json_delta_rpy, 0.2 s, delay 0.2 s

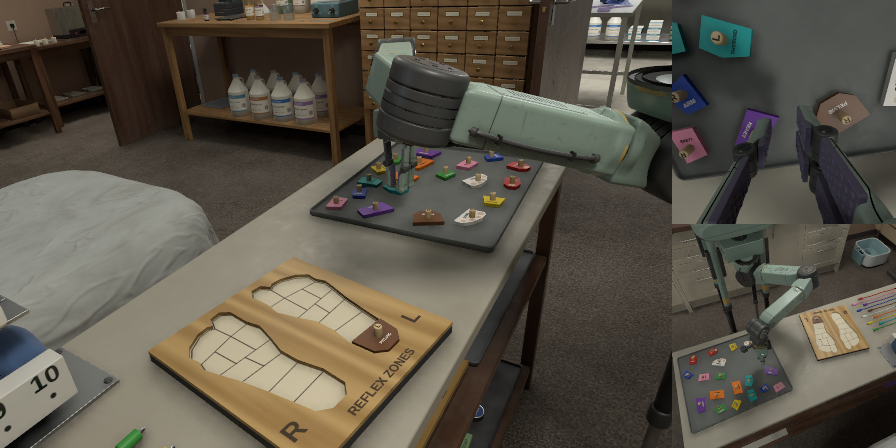R 667 -128 78, -1 0 -100, -98 22 1, 24. Base. Camera 313 778 503, 43 -77 -47, -89 -46 -7

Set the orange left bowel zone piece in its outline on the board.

{"arm": {"position": {"x": 15.5, "y": -51.7, "z": -2.9}, "rotation": {"roll": 0.1, "pitch": 0.0, "yaw": -3.4}}}
